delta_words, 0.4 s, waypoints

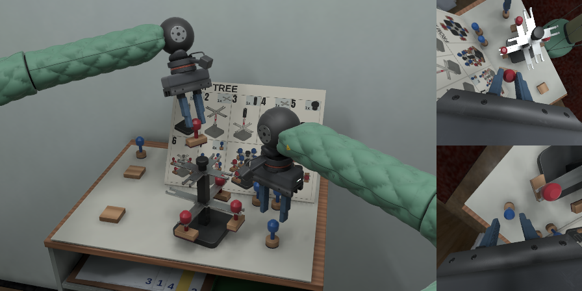R 118 622 837, 0 100 0, -74 0 67, 43. L -62 482 1020, 20 93 -31, -84 0 -55, 25. Camera 726, -1 48 88, 100 1 0

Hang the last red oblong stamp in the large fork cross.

R right 0 L left 97 down 53 near 10 ccw 21 close 25
